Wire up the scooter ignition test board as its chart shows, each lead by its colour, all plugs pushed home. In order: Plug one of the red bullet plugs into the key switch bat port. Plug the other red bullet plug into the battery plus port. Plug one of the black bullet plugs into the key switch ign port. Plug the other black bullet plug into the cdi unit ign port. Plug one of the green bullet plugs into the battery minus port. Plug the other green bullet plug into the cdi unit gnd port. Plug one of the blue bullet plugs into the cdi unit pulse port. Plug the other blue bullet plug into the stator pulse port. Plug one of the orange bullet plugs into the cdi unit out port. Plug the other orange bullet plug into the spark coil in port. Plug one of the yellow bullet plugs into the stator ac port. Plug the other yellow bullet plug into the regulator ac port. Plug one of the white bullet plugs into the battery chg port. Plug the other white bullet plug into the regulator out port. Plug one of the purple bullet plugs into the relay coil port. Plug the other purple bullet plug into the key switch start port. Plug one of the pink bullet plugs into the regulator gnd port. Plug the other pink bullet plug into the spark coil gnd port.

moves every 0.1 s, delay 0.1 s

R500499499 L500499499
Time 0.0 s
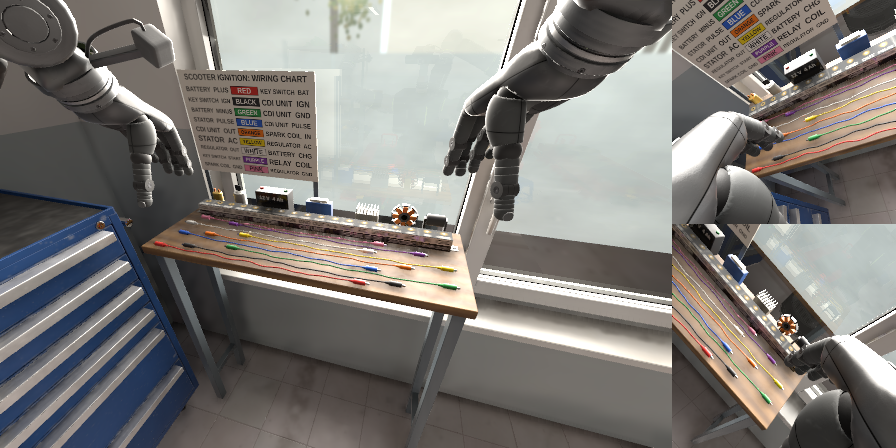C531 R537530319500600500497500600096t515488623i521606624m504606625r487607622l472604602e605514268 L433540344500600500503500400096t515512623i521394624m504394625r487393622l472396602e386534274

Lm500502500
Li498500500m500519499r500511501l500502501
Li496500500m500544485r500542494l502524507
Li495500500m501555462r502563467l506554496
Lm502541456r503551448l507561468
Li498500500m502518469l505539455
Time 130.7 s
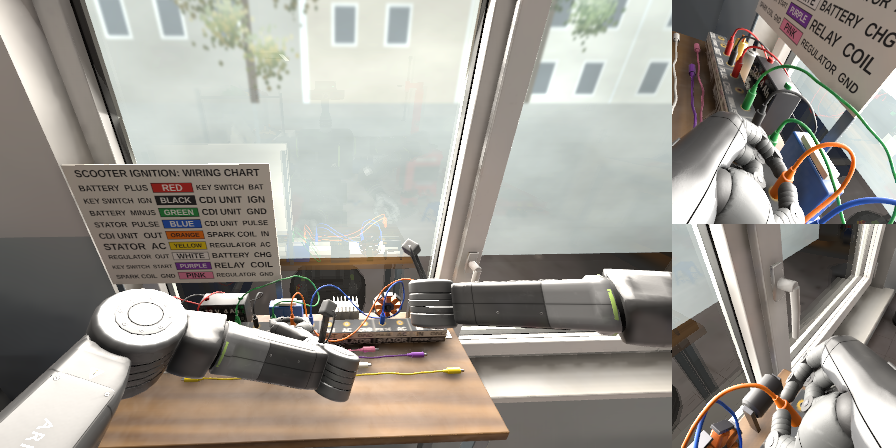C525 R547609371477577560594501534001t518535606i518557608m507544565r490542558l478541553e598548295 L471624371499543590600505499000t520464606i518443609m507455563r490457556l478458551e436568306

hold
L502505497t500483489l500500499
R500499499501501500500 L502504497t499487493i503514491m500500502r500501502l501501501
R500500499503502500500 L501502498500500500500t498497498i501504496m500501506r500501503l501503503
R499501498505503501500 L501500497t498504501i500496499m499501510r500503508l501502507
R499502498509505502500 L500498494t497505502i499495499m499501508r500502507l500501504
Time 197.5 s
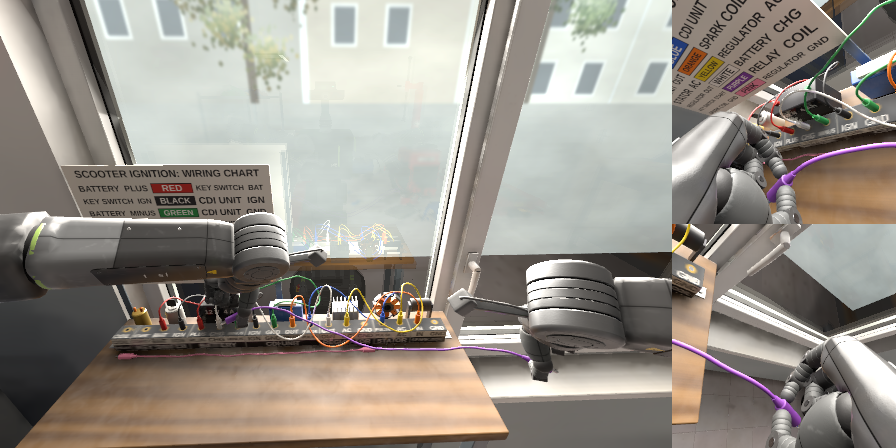C525 R575595319522597488547500588001t518534606i518557608m507544565r490542557l478541552e622539265 L452592340478597486552500415001t517466606i518443608m507456565r490458558l478459553e404533292

B502507507
B504518518
B506531531
B508543543
B509552553
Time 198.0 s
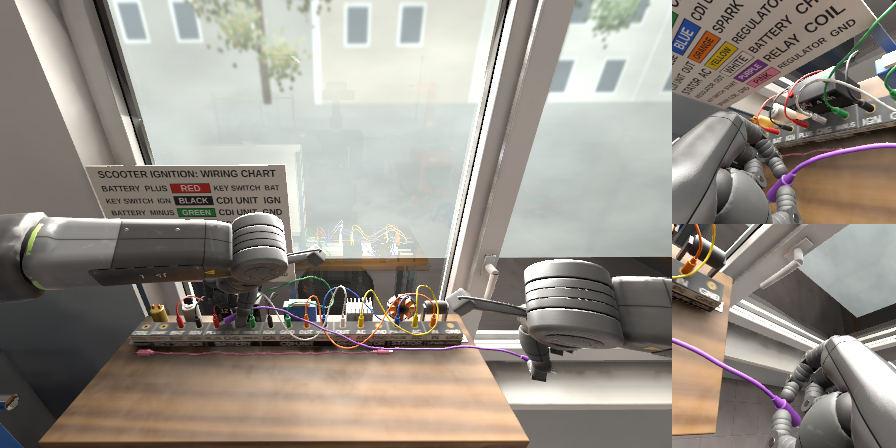C525 R574595319522597488547500588001t518534606i518557608m507544565r490542557l478541552e615538269 L450592340477596487552500415001t517466606i518443608m507456565r490458558l478459553e396533291

R497498500500500499500 B510558559
B510562562
B510562562
B510560560
B509553554
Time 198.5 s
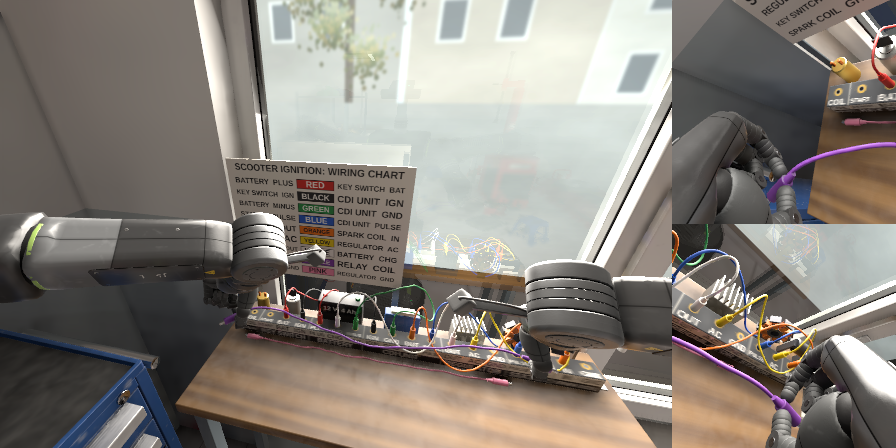C525 R575595318523597488547500588001t518534606i518557608m507544565r490542557l478541552e618539268 L452592340478597486552500415001t517466606i518443608m507456565r490458558l478459553e400533290

B508545546
B506534535
B504522522
B502510510
hold
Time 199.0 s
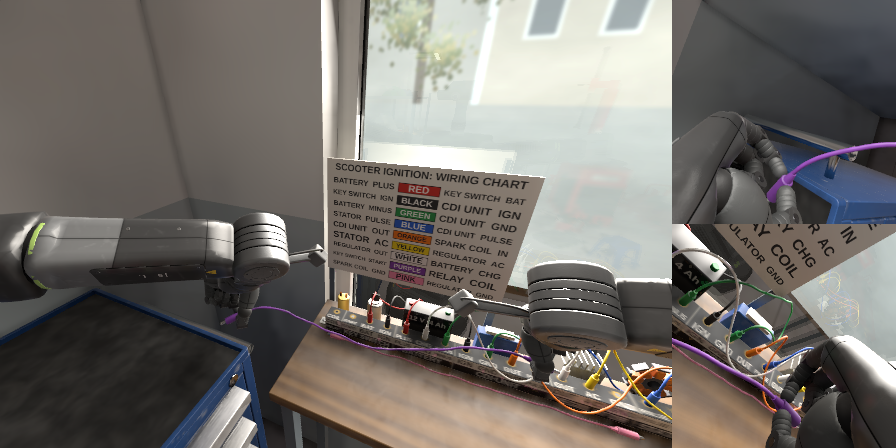C525 R576595318523596488547500588001t518534606i518557608m507544565r490542557l478541552e624539264 L453592340478597486552500415001t517466606i518443608m507456565r490458558l478459553e406533292

hold
hold
hold
hold
R497498499
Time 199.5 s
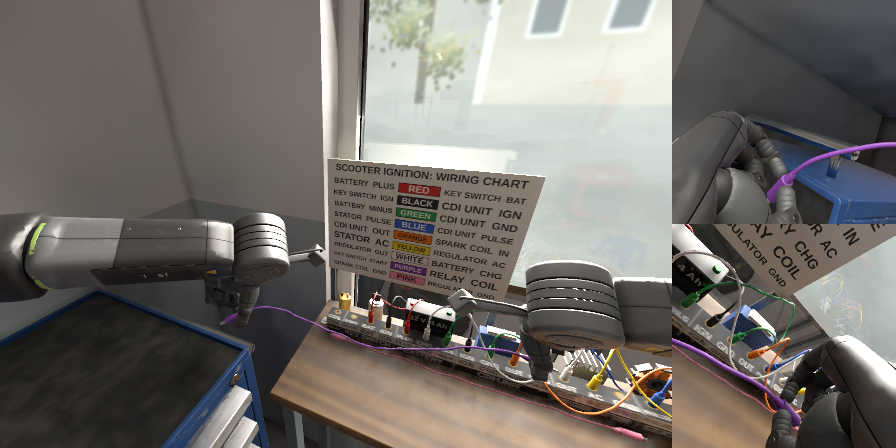C525 R575595319523597488547500588001t518534606i518557608m507544565r490542557l478541552e622539265 L452592340478597486552500415001t517466606i518443608m507456565r490458558l478459553e404533292

hold
hold
hold
hold
R500499500501502501500 L504500505501500498500
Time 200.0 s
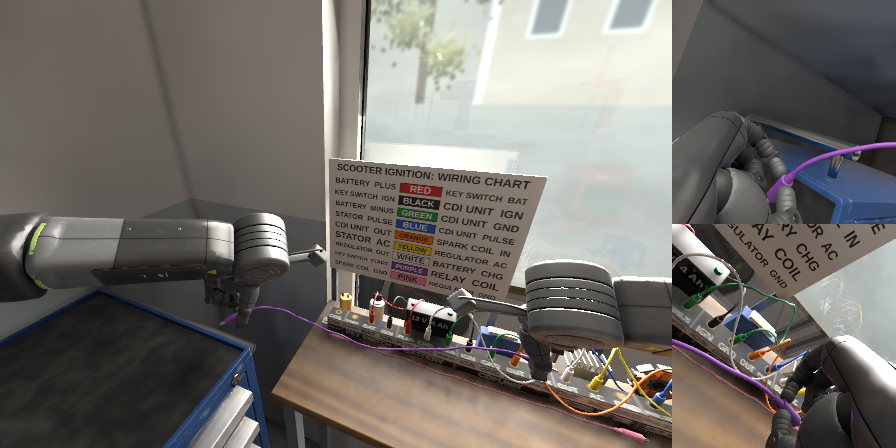C525 R575595319523597488547500588001t518534606i518557608m507544565r490542557l478541552e622539265 L452592340478597486552500415001t517466606i518443608m507456565r490458558l478459553e404533292

R501499502502504502500 L510500512503499495500
R503499506503508504500 L519501522505498492500
R504499508503510506500 L526502530508498489500
R505499510504512507500 L532503537509497486500
R506499510505513507500 L534503539510497485500i501504498
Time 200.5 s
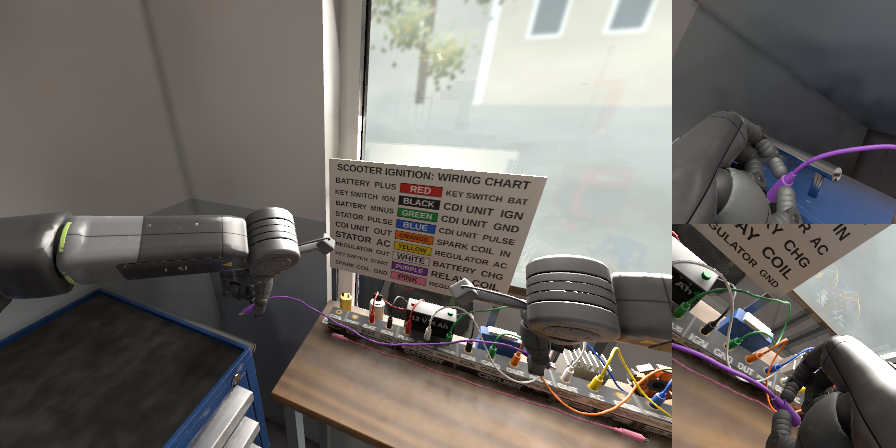C525 R576595321517598489555500583001t518534606i518557608m507544565r490542557l478541552e622540265 L459593349488599492554500416001t517466606i518443608m507456565r490458558l478459553e408536295

R506500510506514506500 L534503540510497485500t501495498i501505498m500500499r500499499l500499499
R505500510507514506500 L534503540511497485500i501506497
R505499510507514506500 L534503540511497486500t501494497m500500498r500499498
R505499510507514506500 L534504539511497486500t500493497i501507496l500500499
R505499510507514506500 L531505534512496486500
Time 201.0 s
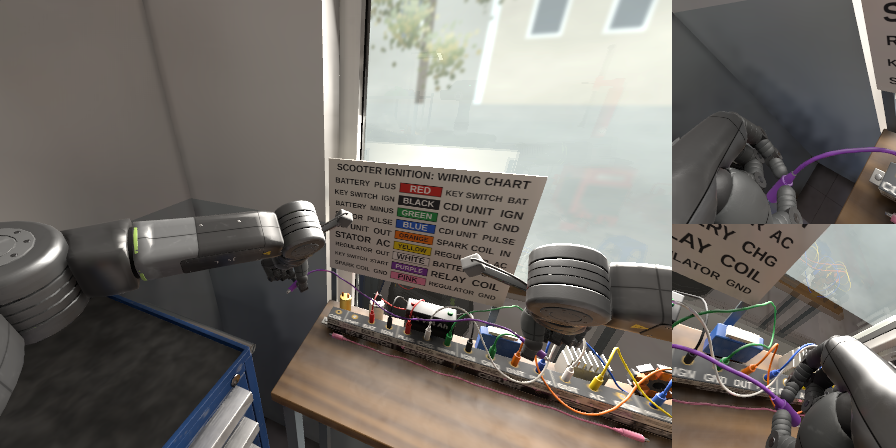C525 R579596327503600497573500568001t518534606i518557608m507544565r490542557l478541552e623541265 L478595369512599508558500419001t518466606i518443608m507455564r490457557l478458552e419542301

R505499510507513505500 L526506527512495485500t501492496i502508496
R505499510507513505500 L519507516512494485500m500499500
R505499510508514504500 L513509506512492486500
R505499510508514504500 L508512498513490487500
R505499510508514503500e498499504 L506513495513489487500t500494498i500506497
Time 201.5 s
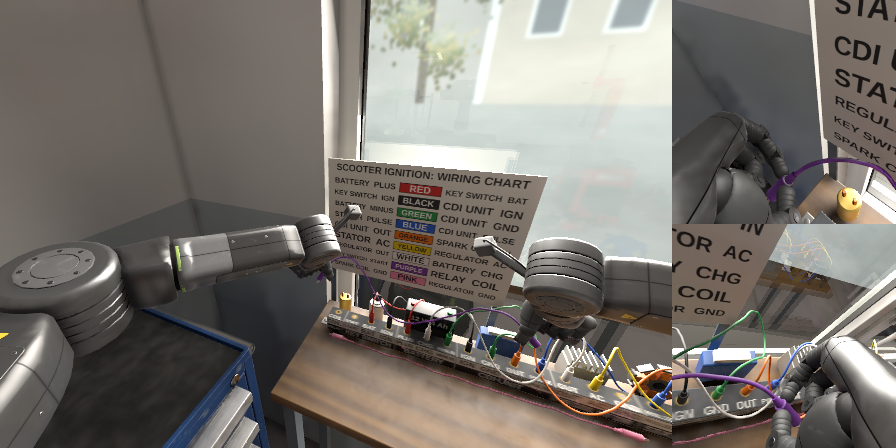C525 R581596333495599509587500549001t518534606i518557608m507544565r490542557l478541552e622543266 L491599382533590528566500425001t518465606i520444608m507455563r490457556l478458551e426550304

R505500510508513503500e497497504 L506513494513490488500t500497499i499504498
R505500510509513503500 L506512494513490489500i500504498m500501501r500500501l501500501
R505499511509514503500 L505514494514490489500
R504500510509514502500 L506513494514490489500m500501502
R499502510510513502500 L506513494515490489500
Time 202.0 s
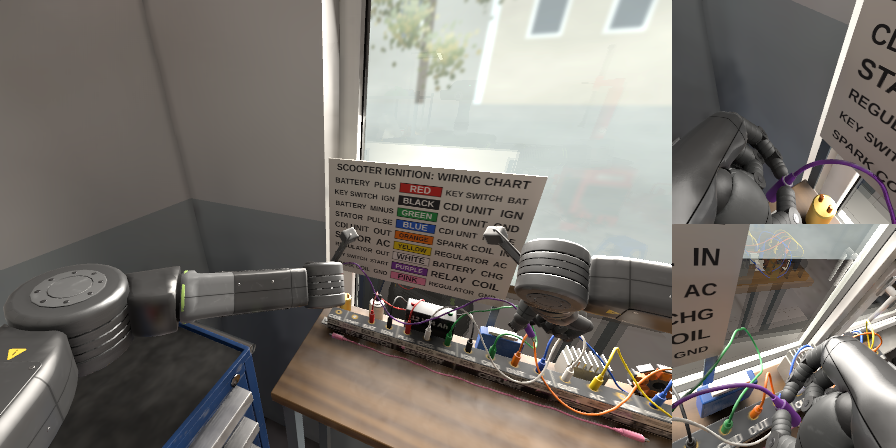C525 R584596339493597525596500527001t518534606i518557608m507544565r490542557l478541552e621543268 L494605381542573554578501438001t517466606i519444608m507455564r490457557l478458552e424558305

R493505510511512502500 L506513494515490490500
R484509510512510502500 L506513494514490491500
R478513509513509501500 L506513496513491492500e519514502
R473515509513509500500 L505513499510493495500e520505502
R471516509514509500500 L504513502507496497500e520500502
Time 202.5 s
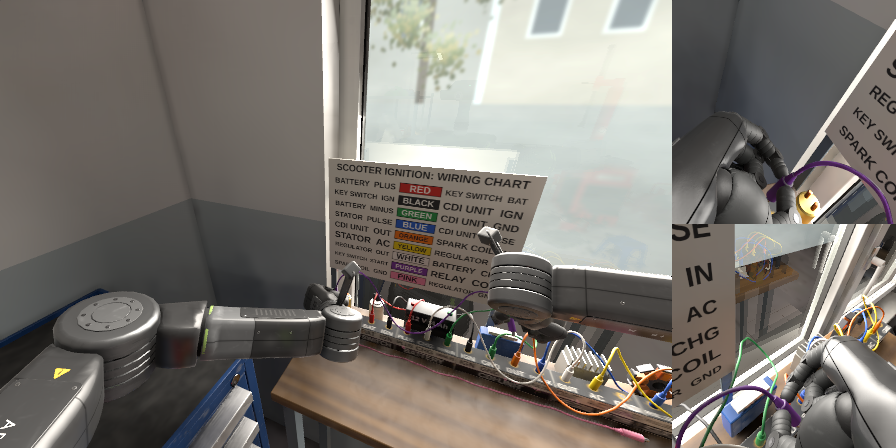C525 R580600346497590544600500507001t518534606i518557608m507544565r490542557l478541552e617544276 L498611380542550576588501452001t517466606i519444608m507456565r490457557l478458552e430568306

R472516508513508500500 L503513505504498498500e517498501
R474515507512507500500 L502512507e514501501
R480511505510505500500 L502509506
R485507503507503500500 L501506504
R492502501504502500500 L501502501
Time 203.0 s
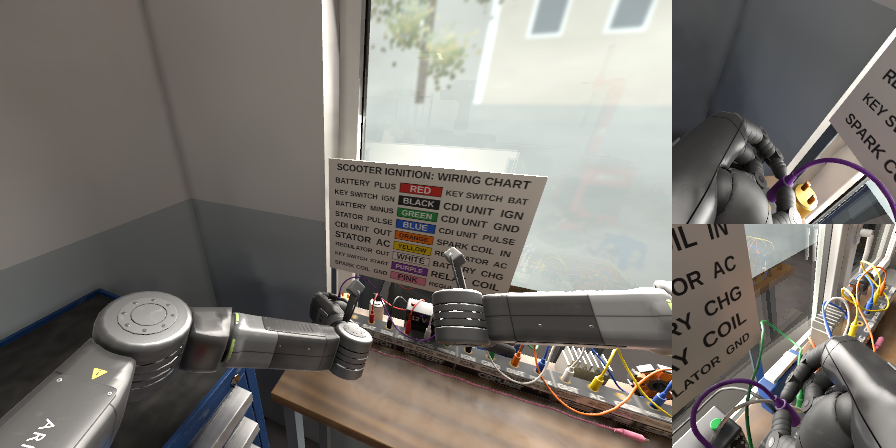C525 R567608351504578563600500493001t518534606i518557608m507544565r490542557l478541552e604548290 L500618383540543581589501455001t517466606i519444608m507456565r490457557l478458552e438569306

hold
hold
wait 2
L498499499
R498498500 L498499500
L498499500
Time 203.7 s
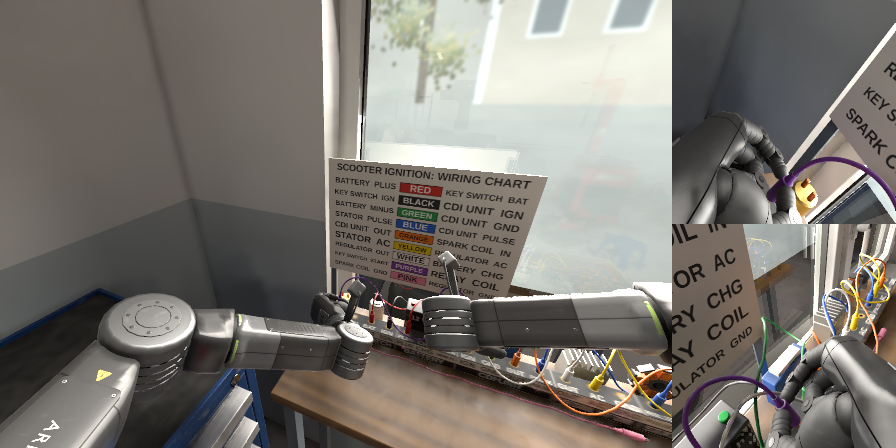C525 R566609351505576564600500492001t518534606i518557608m507544565r490542557l478541552e603548291 L500619383540543581589501455001t517466606i519444608m507456565r490457557l478458552e438569306

hold
hold
L499500498499500500500
L499501498499500499500
L499502499
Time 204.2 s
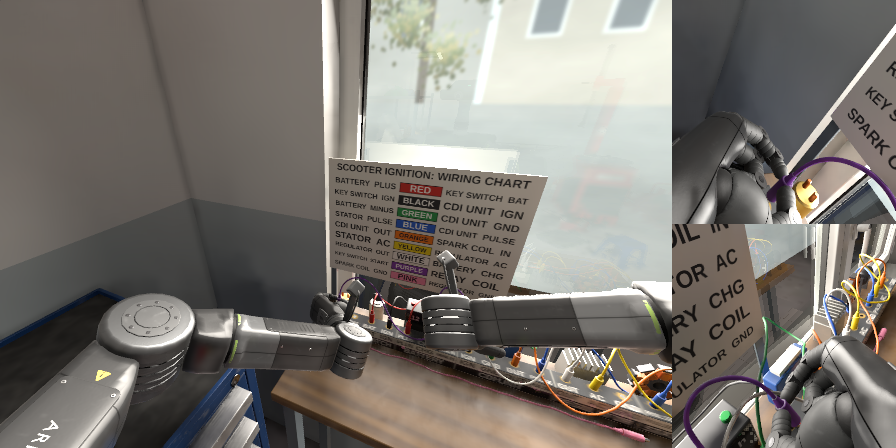C525 R566609351505576564600500492001t518534606i518557608m507544565r490542557l478541552e603548291 L500619383540544580589500455001t517466606i519444608m507456565r490457557l478458552e438569306

L499503499499499499500
L499504499499499499500
L499504498
L499503499
L499503499
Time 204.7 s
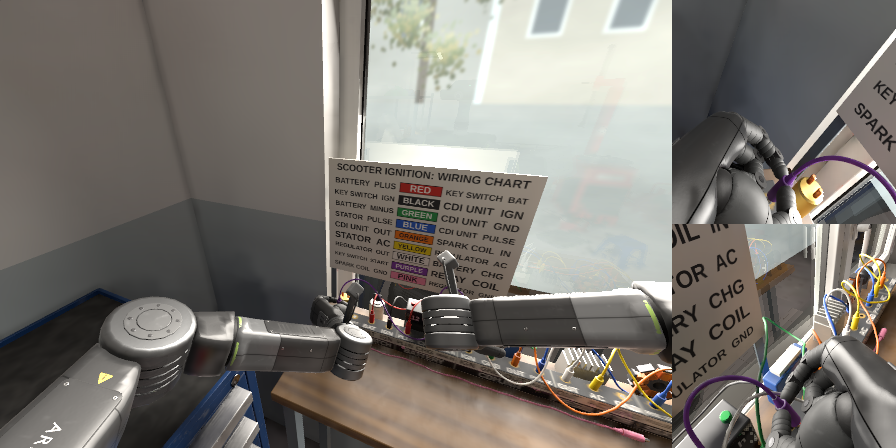C525 R566609351505576564600500492001t518534606i518557608m507544565r490542557l478541552e603548291 L500621383540544580590499456001t517466606i519444608m507456565r490457557l478458552e438571306

Lt501496499i500505497
Lt501495498i501506496m500499499
Lt501494498m500499498r500500499l500500499
Lt501493497i502507496
Lt500492497
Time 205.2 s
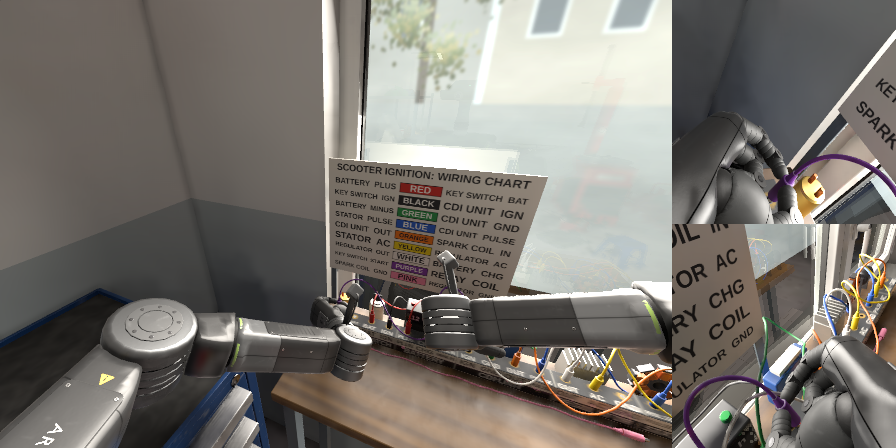C525 R566609352505576564600500492001t518534606i518557608m507544565r490542557l478541552e603548291 L500622383540544580590499456001t518466606i519444608m507455564r490457557l478458552e439571306

L499500498t501487494i502512492
L499500497t501482490i502517488
L498501497i503518487
L499502496t501481489
L499503496
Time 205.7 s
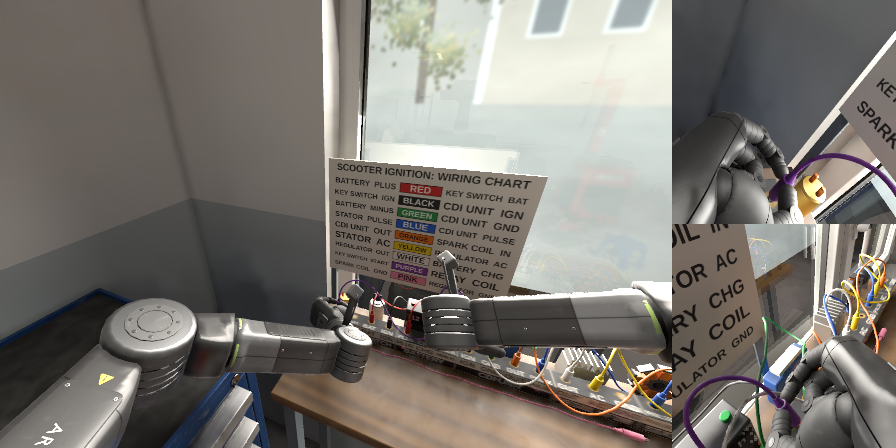C525 R566609351505576564600500492001t518534606i518557608m507544565r490542557l478541552e603548291 L500622383540544580590499456001t519465607i519444608m507455563r490457556l478458551e438571306

L500504496
L500505496
L501506497
L501507497
L501508497
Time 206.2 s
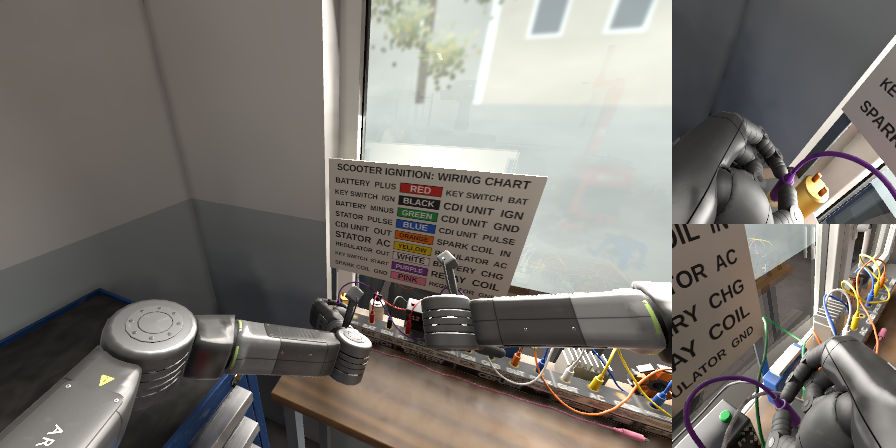C525 R566609352505576564600500492001t518534606i518557608m507544565r490542557l478541552e603548291 L500623383540544581590499456001t519465607i519443608m507455563r490457556l478458551e439572306

L501509496
L502509496
L502509496
L502509496
L502509496
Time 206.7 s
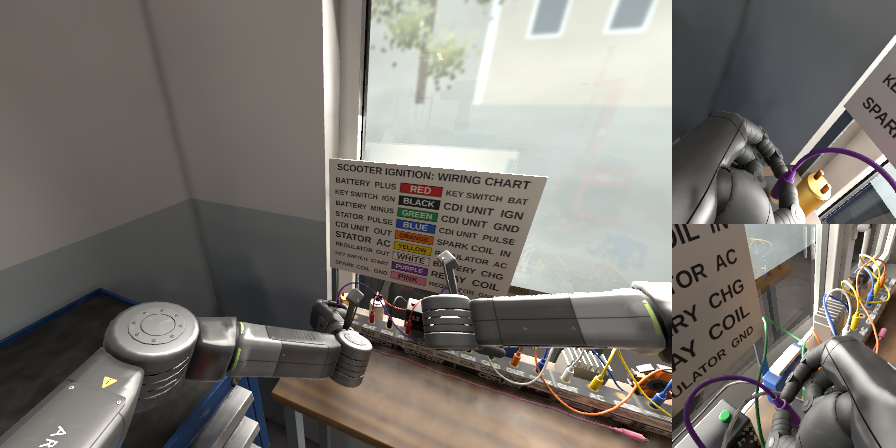C525 R566609352505576564600500492001t518534606i518557608m507544565r490542557l478541552e603548291 L500624382540544581590499456000t520464606i519443609m507455563r490457556l478458551e439573306

hold
hold
L501505496t499491496i502511494
L501504497t500500499i500501500
L500502497t500501500i500499500
L499500498500500500500t500502500i500498500
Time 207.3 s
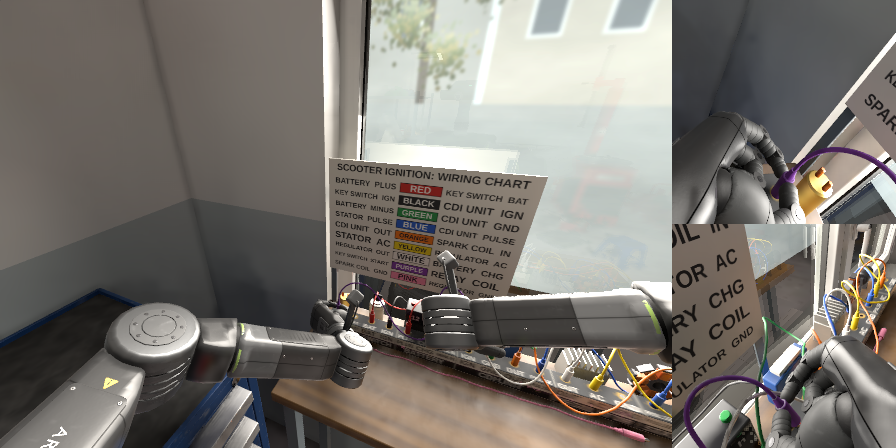C525 R566609352505576564600500492001t518534606i518557608m507544565r490542557l478541552e603548291 L500624382540544581590499456001t521464606i519443609m507455563r490457556l478458551e439573306

L496495496t500503500i500498499
L494492492t500504501i499498499
L490490486t500502500i499497499m500500501r500500501l500500501
L487490482499501501500t498500500m500501505r500501502l500500503
L481488485496503502500m500500506r500502506l500501503
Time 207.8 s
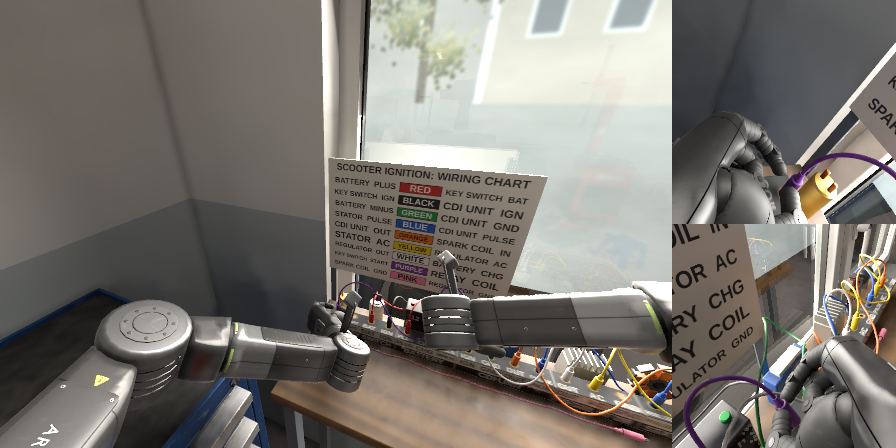C525 R566608351505576564600500492001t518534606i518557608m507544565r490542557l478541552e603548291 L497622378540544580590499456007t520468606i518438608m507455564r490457557l478458552e434570306

R498499499 L476486490492506504500t498500500m500500506r500501504l501502505
R493499501501501500500 L470484496489508506500m500500505l500501503
R485499503503502499500 L467483499487510508500m500501505r500500502l500500503
R471499506505504499500e470502521 L465482501486512509500l500500502
R458499510508505498500e453495528 L465481502487512509500r500500502
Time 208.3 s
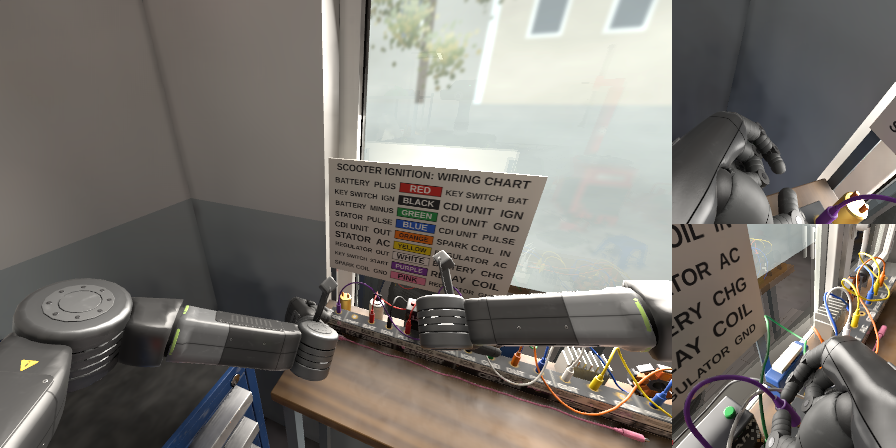C525 R563608352506575566600500491001t518534606i518557608m507544565r490542557l478541552e600549293 L486617375543558569585500447006t518468606i518437608m507456572r490459562l478460557e420560304

R448499512510506498500e440492530 L465481502487512509500r500500502
R444499514511507497500e433498528 L464481502487512511500r500500502l501500501
R444500515511507497500 L465482502487512511500
R444502516511507497500 L466481502488512512500r500501501
R446504519511506497500 L466481502489512512500r500501501l500501501
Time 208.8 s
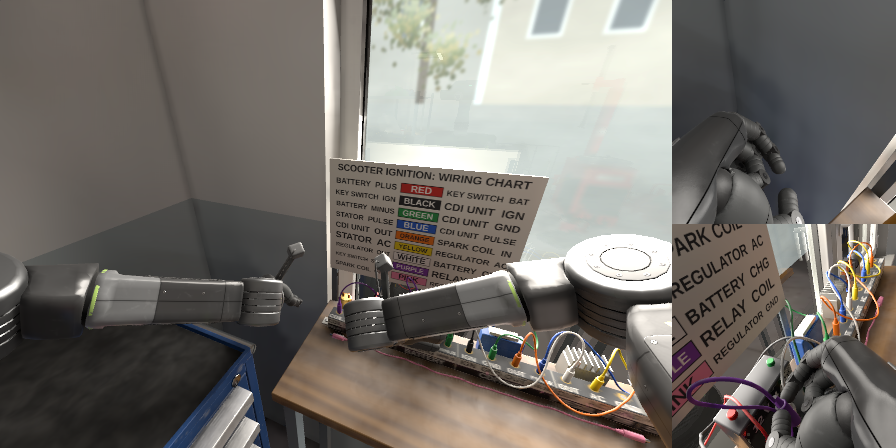C525 R537608360518562577598498479001t518534606i518557608m507544565r490542557l478541552e566550308 L467608375543580542571499429006t518468606i518437608m507456574r490459565l479460559e403544294

R448506522511506497500 L466481502489512513500
R451507524510506496500i501495497e435530500 L466482502490512513500
R456509524510505496500t500504498m500500499l501500500e441540495 L467482502490512514500
R468512522507504497500t500505498i501494496m500501499r500501499e452542492 L467482502491512515500
R482513518505502498500t500506498i501493496m500501498l500500499e468534491 L468482502491512515500
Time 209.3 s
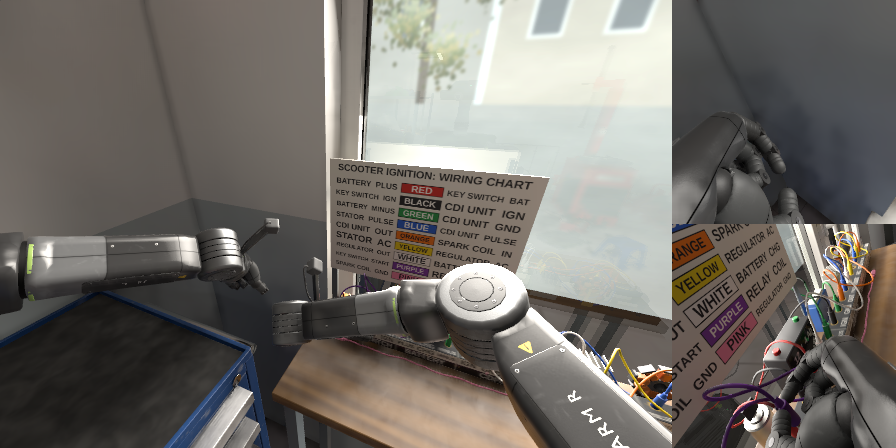C525 R513612372530547583595496468001t518534606i518557608m507544564r490542557l478541552e536567308 L450600376529594519555499416006t518468606i518437608m507456574r490460566l478461560e397535288

R495513513t500507497e483526493 L469482502492511515500
R502512509t501508496i502492495e493520496 L472483501493510514500
R505509507t500507497i501493496e498515497 L478486501495508511500
R504507504t500504498i501495497r499500499e498511498 L485491500497506507500
Rt500503499i501496498m500500501r499500500e499506499 L493495500
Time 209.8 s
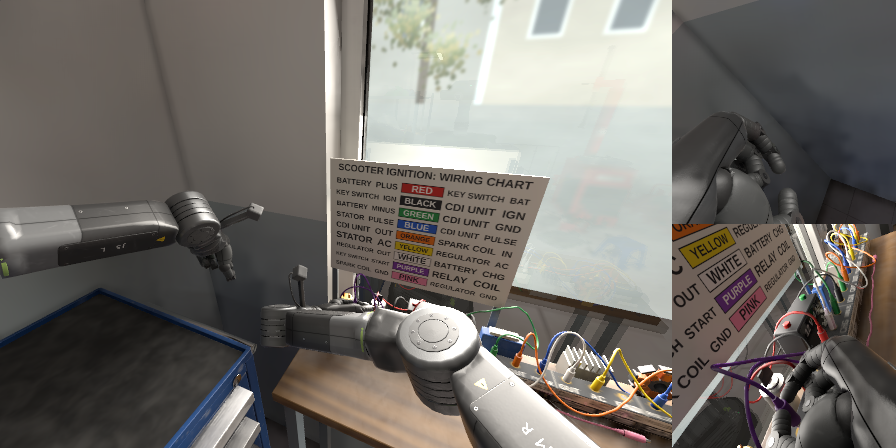C525 R511618378532544584594496466002t517534606i518557608m507545563r490543556l478541551e531576305 L435593376510599504540499408006t518468606i518437608m507456574r490460566l478461560e396532286

Rl501500501 L498498499500501502500
Rm500499502r500499501 L501499499
R502499500r500499501
hold
R501499499
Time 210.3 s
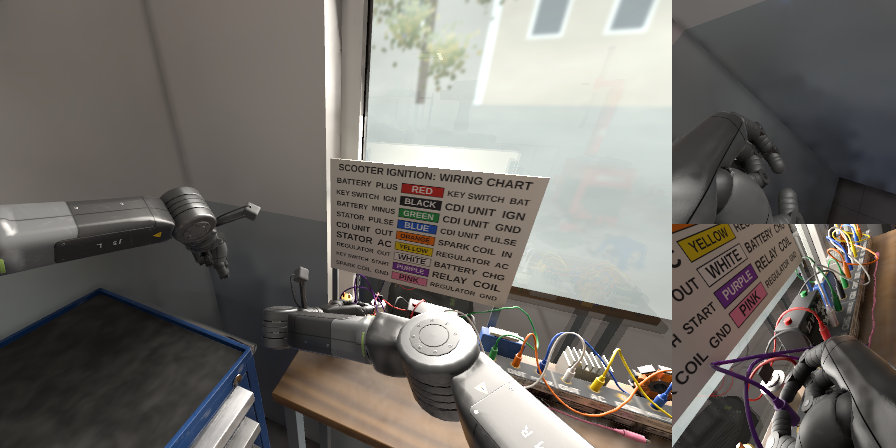C525 R511619379531544584594496467001t517534607i519556608m507544565r490542557l478541552e531577305 L433593377508600503539500408006t518468606i518437608m507456574r490460566l478461560e396532286

hold
hold
R502499498 L503498499
R503499498
hold
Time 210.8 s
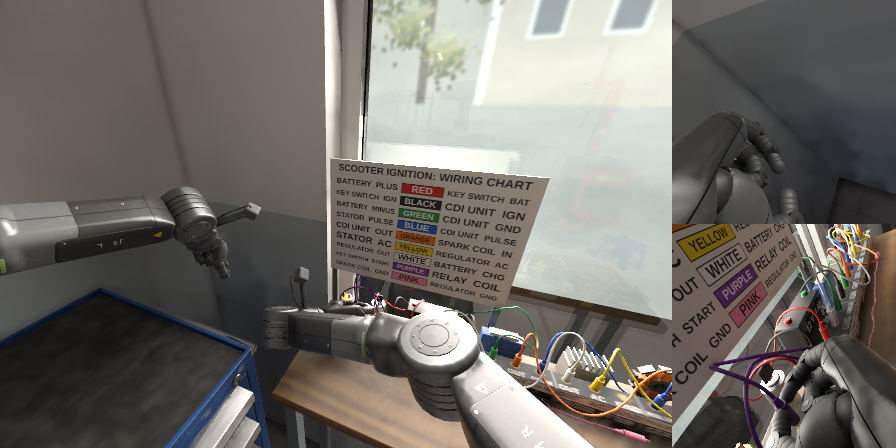C525 R511619378531544584594496467001t517534607i519556608m507544565r490542557l478541552e532577305 L434593377508600503539500408006t518468606i518437608m507456574r490460566l478461560e397532286

hold
hold
R501500499501501501500
R501502498501501503500
R501504498501500504500
R501504498
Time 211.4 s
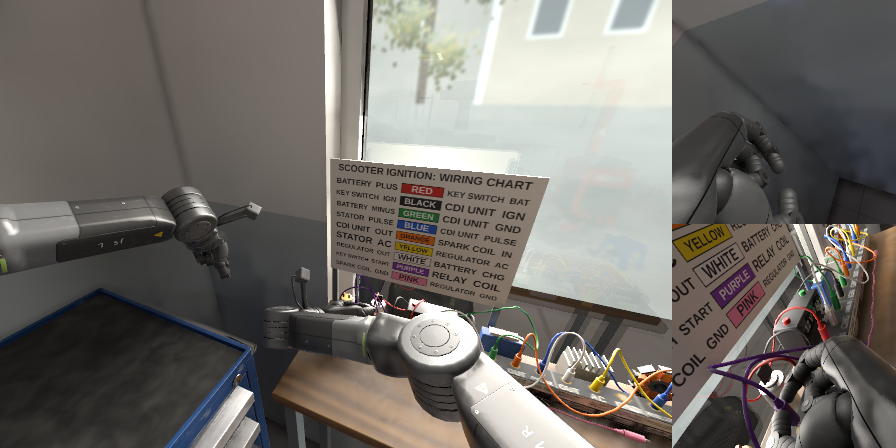C525 R511619378531543584594498466001t517534607i519556608m507544565r490542557l478541552e532577306 L434593377508600503539500408006t518468606i518437608m507456574r490460566l478461560e397532286

R501504498501500502500
R501504498
R501504499
R501504499
Rt500505498
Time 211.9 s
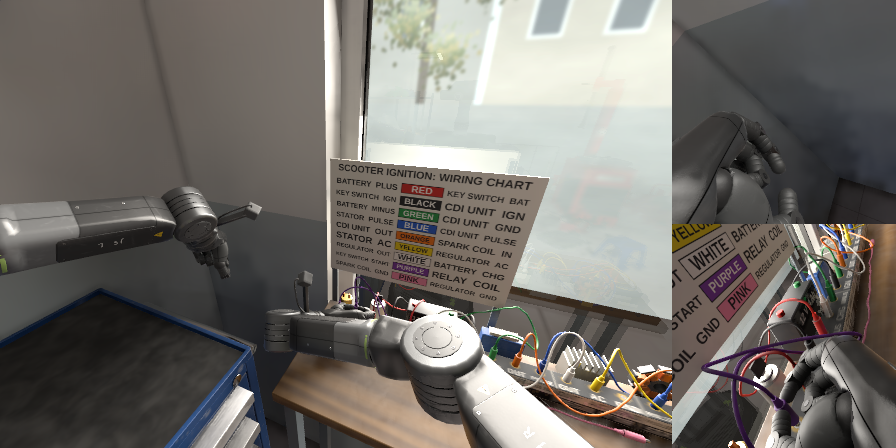C525 R511622378530543585594501466001t518534607i519556608m507544565r490542557l478541552e532578306 L434593377508600503539500408006t518468606i518437608m507456574r490460566l478461560e397532286

Rt500506498i500495497m500501499r500501499
Rt501506497i501494497l500500499 L502499499
Rt501507497i501493496m500501498
Rt501508496
Rt501513493i502488492m500499500
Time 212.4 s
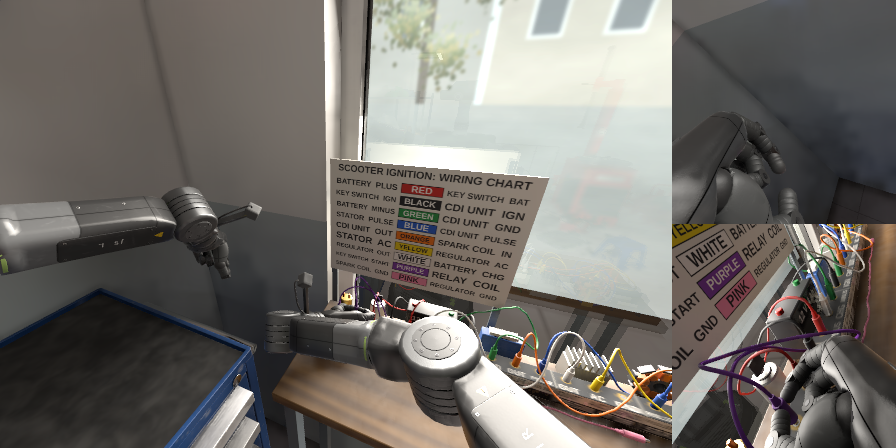C525 R511622378530544585594501466002t518534607i519556608m507545564r490543557l478541551e532578305 L434593377508600503539500408006t518468606i518437608m507456574r490460566l478461560e397532286

R500500499t502518489i504483489
R500501498t501519489
R500501498t501517490i503484489m500501499
R499503498t502519488i504483488r500500499
R498504499
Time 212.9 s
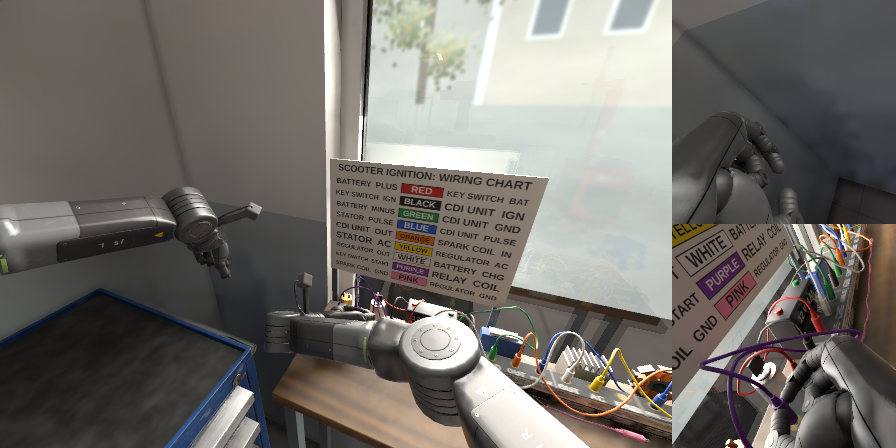C525 R511623378530543585594501466001t518534607i519557608m507544563r490543556l478541551e532579305 L434593377508600503539500408006t518468606i518437608m507456574r490460566l478461560e397532286

R498505499
R499506499
R499506498
R498507498
R498507499
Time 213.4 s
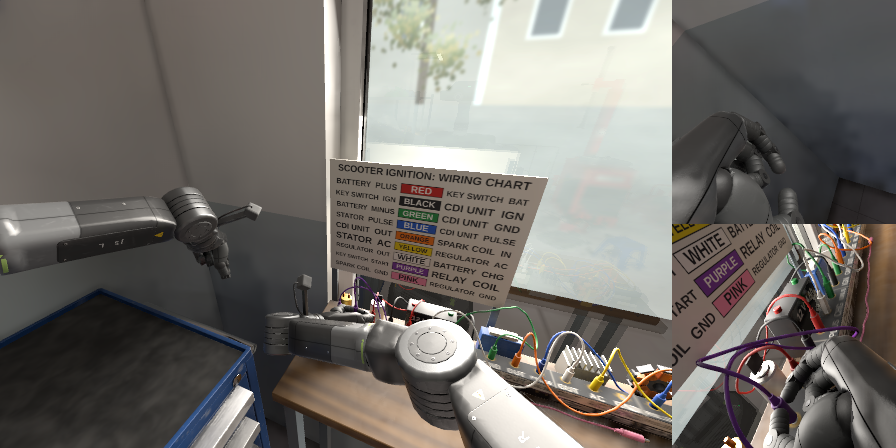C525 R511624378531543585594501466002t520535607i519557607m507545563r490543556l478541551e531580305 L434593377508600503539500408006t518468606i518437608m507456574r490460566l478461560e397532287

R498508499
R497508499
R497509499
Rt498518489
hold
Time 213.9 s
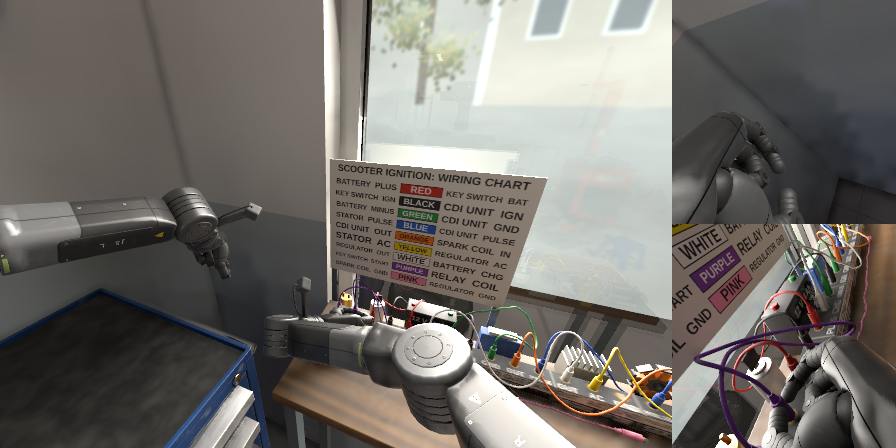C525 R511625378531543585594501466001t521535606i519557607m507545563r490543556l478541551e529581305 L434593377508600503539500408006t518468606i518437608m507456574r490460566l478461560e396532287

hold
R498504499t499509495i502490495 L499499497
R498503499t501500500i500499500 L497499493500499500500
R499502499t500499500i500501500 L495499488500498501500
R500499498500500500500t500498500i500501500 L493498485499498501500
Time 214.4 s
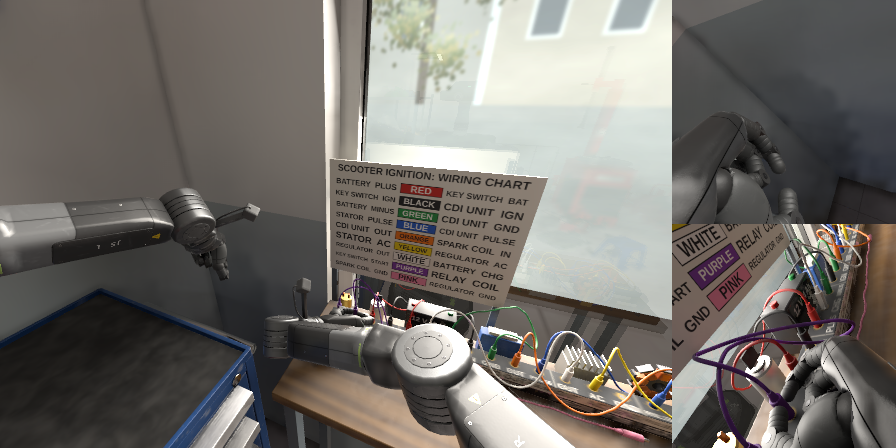C525 R510626378530544585594501466002t522535606i519558608m507545563r490543556l478541551e530581305 L433593375508600503539500408006t518468606i518437608m507456574r490460566l478461560e396532286

R500495495500498500500t500496501i500501499 L493498481499498502500
R499493490498495501500t500496500i500502499e517497506 L492498479499498502500
R498491484496490502500t500499500 L493498478499498502500
R498491480493487502500t498500500i499502500m500499504r500499504l500500502 L493499479499498501500e491495489
R501490479491484502500t497500500m500498507l500499503e534477509 L493498480499497502500e492497489
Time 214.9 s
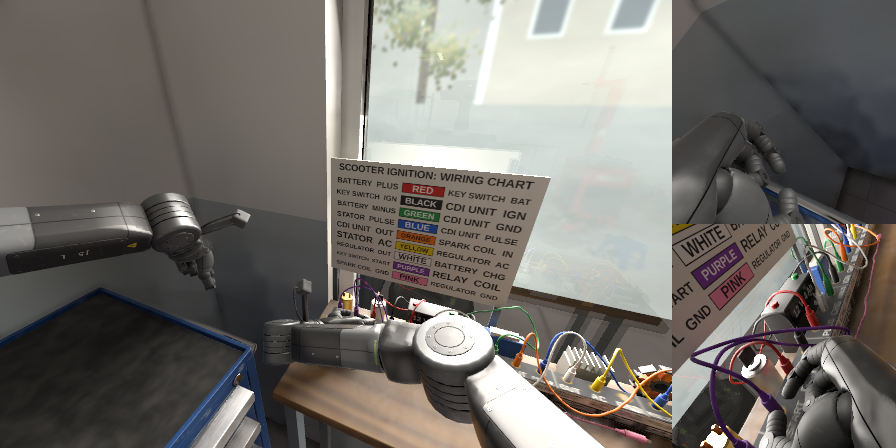C525 R509624373521547585597501475006t521532606i518561607m507545563r490543556l478541551e537579306 L429592366505600502543500410006t518468606i518437608m507456574r490460566l478461560e391530280

R505491480489484502500m500498507r500498507l501498506e533468508 L492499480e489503490
R511492481487484501500t498500500m500499507e533462506 L492499480499498502500e487508490
R515493483485485500500r500501503l500500503e534465503 L491499480499498501500e487506489
R518493484485485500500t499500500r500500502l500500502 L492499480499497501500e489503489
R518493484485485499500m500501502r500500502 L492499480499497502500
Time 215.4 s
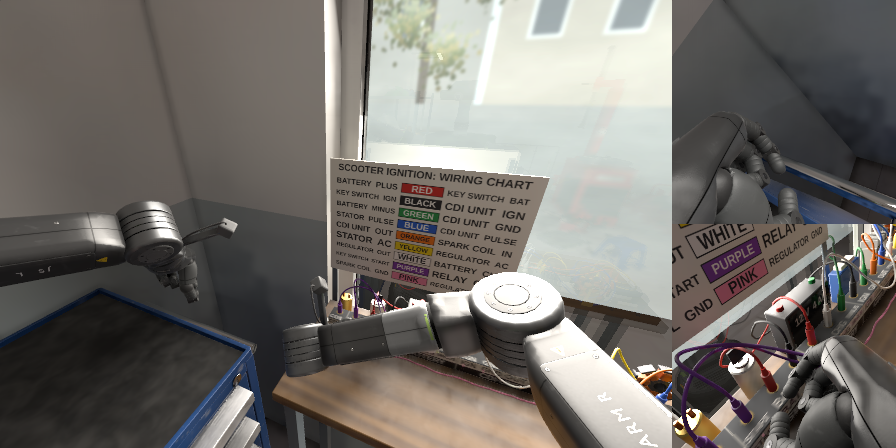C525 R513620363496567574600501505006t518532606i518562608m507543573r490541564l478540558e558562310 L424593355502600501547500412006t518468606i518437608m507456574r490460566l478461560e383531273

R518493483485485498500r500499502 L493498480499498502500
R518493483485485497500l501500501 L492498480499498502500
R518492484485485497500 L492499480499497502500
R517492485486486496500 L492499480499497502500
R517493484486486495500l500500501 L492499480
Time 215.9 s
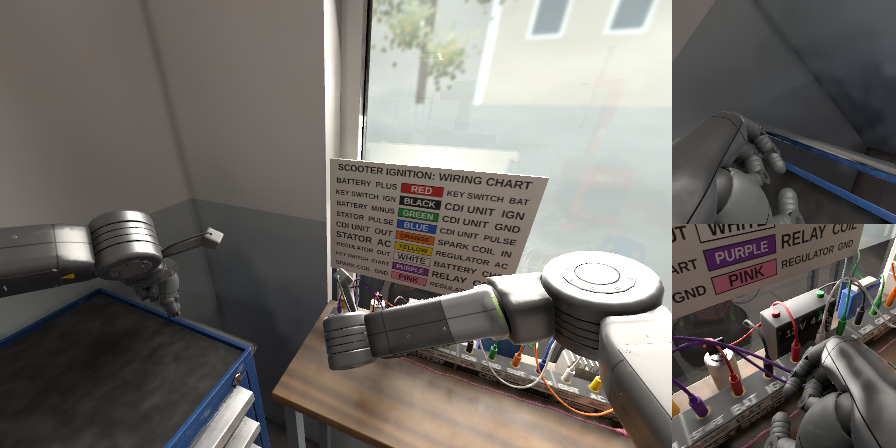C525 R520618355484582555596501528006t518532606i518562608m507544574r490540566l479539559e572554307 L420592347499600500550500414006t518468606i518437608m507456574r490460566l478461560e379531268

R517493484486485495500 L492499480499498501500
R518493484487485494500 L492499480498497502500
R518493484487485493500 L492499480498497502500e490510490
R518493484487485493500 L492499480
R517493484488485492500 L491499480499498501500
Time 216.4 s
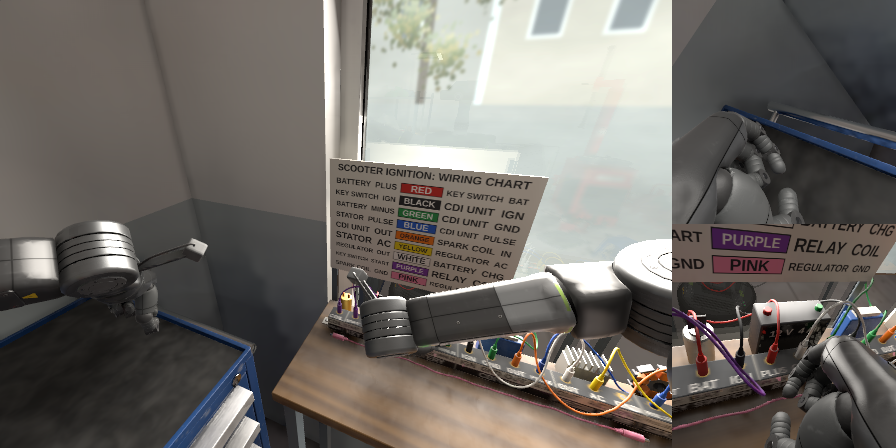C525 R529615346482595527584500554006t518532606i518562608m507544574r490540566l479539560e588546301 L414593336497600498554500416006t518468606i518437608m507456574r490460566l478461560e373535261

R517493484488485491500 L492498480499497502500
R517493484489485490500 L492499479499497502500
R517493484489486490500 L492499480499498502500
R517493484490486490500 L492499480499498502500
R516493485491486490500 L492498481499498501500
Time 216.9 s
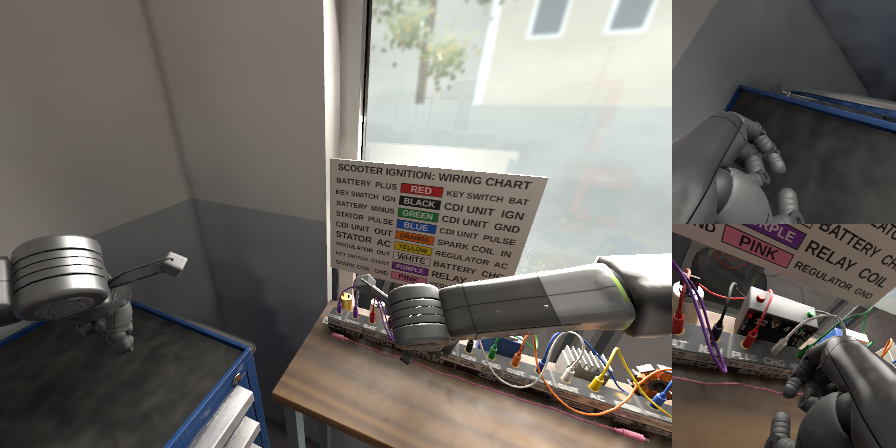C525 R536613338493600507570500572006t518532606i518562608m507544574r490540566l479539560e594542296 L410592328494600496557500418006t518468606i518437608m507456574r490460566l478461560e369538255

R515494486492487490500 L493499482499497501500
R511495489494490492500 L495498486499498501500
R508496492496493494500 L497499490499499501500
R505498496498496497500
L500499498
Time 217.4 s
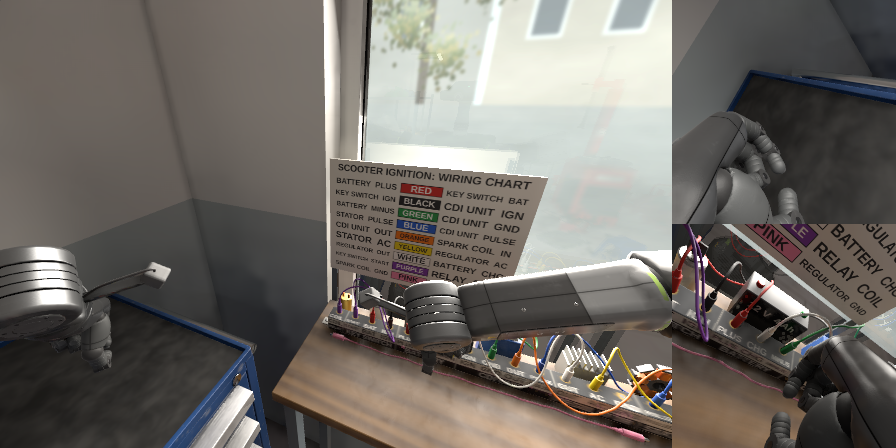C525 R542610332506600496556500583006t518532606i518562608m507544574r490540566l479539560e598538293 L407592321493600495560500420006t518468606i518437608m507456574r490460566l478461560e366540250

R501500499
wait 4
R501499500
hold
hold
hold
B500498497
B499492488
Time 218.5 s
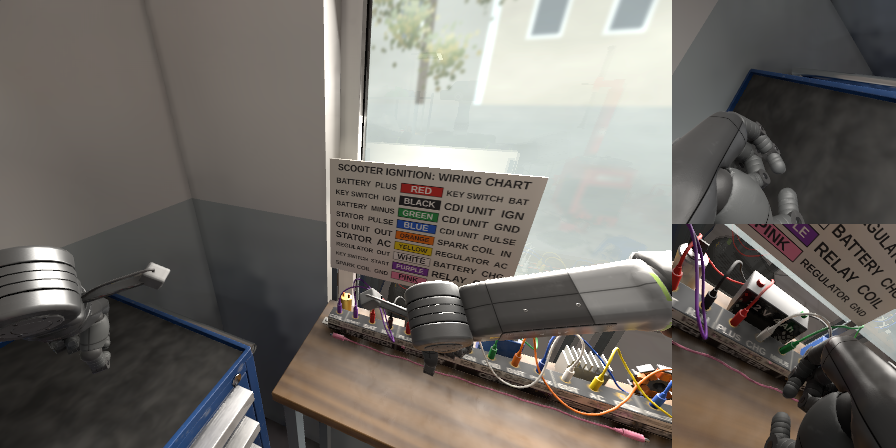C525 R543611332507600496555500583006t518532606i518562608m507544574r490540566l479539560e598538293 L407592321493600495560500420006t518468606i518437608m507456574r490460566l478461560e366540250

R501500500 B498483475
R504500500500500500500 B497474462
B495466449
B494460440
R501499498 B493454432
